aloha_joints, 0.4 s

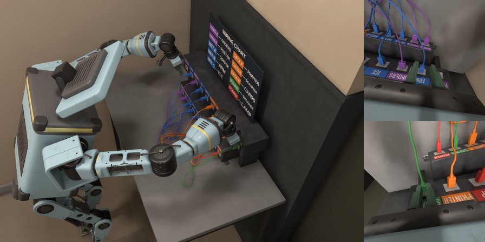R joints 122 28 -95 50 88 -76 23, 724 -295 163, 32 -1 -95, 0 100 -1, 11. L joints 112 30 -68 70 69 -94 36, 674 241 196, 32 0 -95, -1 100 0, 29. Torso joints 428. Base. Camera 129 -1118 1388, 26 63 -74, 93 -37 1
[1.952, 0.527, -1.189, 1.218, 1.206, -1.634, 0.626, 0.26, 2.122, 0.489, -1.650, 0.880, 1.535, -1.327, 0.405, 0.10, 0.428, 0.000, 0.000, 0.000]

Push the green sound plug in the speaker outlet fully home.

[1.952, 0.528, -1.189, 1.222, 1.206, -1.635, 0.628, 0.26, 2.127, 0.525, -1.651, 0.955, 1.520, -1.316, 0.447, 0.00, 0.428, 0.001, 0.000, 0.001]
